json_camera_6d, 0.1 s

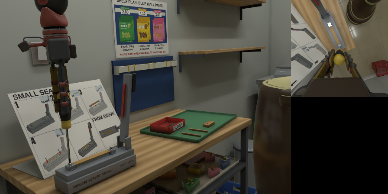R -225 23 749, 7 98 17, 40 13 -91, 32. Camera 380, -5 -98 -17
{"arm": {"position": [-0.225, 0.023, 0.749], "rotation": [0.913, -0.126, 0.388, 0.403, 0.127, -0.906], "gripper": 0.032}}

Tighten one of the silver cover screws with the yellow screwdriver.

{"arm": {"position": [-0.227, 0.022, 0.749], "rotation": [0.613, -0.169, 0.772, 0.787, 0.047, -0.615], "gripper": 0.022}}
